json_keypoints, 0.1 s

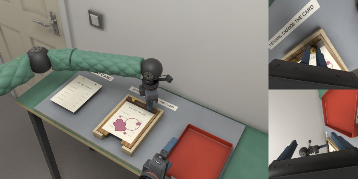R 770 -305 181, 93 34 -16, -15 -5 -99, 110. L 914 -16 78, 0 0 -100, -49 -87 0, 18. Base. Camera 331 -679 1026, 43 57 -69, 80 -60 0
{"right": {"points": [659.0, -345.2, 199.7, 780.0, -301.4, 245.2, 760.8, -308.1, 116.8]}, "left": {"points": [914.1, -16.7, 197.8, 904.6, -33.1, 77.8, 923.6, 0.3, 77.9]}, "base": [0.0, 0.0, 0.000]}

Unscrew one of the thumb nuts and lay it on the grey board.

{"right": {"points": [658.8, -345.3, 199.9, 779.8, -301.5, 245.3, 760.6, -308.2, 116.9]}, "left": {"points": [914.9, -17.2, 198.2, 911.6, -26.3, 78.2, 917.8, -7.3, 78.3]}}
